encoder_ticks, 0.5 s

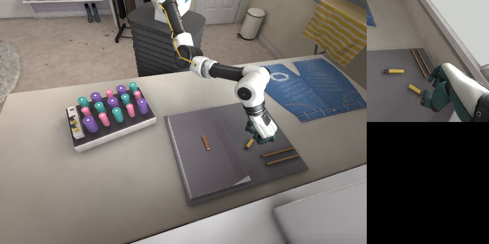R joints 54 35 62 27 -73 -2, 627 -546 81, 0 0 -100, 96 -26 0, 12, tips 17 28 107, 17 66 108, 7 44 74, -10 40 66, -22 39 60. Torso joints 226. Base. Camera 467 -972 621, -18 55 -82, 91 40 8
2657,2449,2748,2351,1212,2027,12,17,28,107,17,66,108,7,44,74,-10,40,66,-22,39,60,226,0,0,2048

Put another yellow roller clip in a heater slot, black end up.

2621,2420,2659,2343,1339,2007,7,17,33,107,18,60,108,7,44,74,-10,40,66,-21,39,60,226,0,0,2048
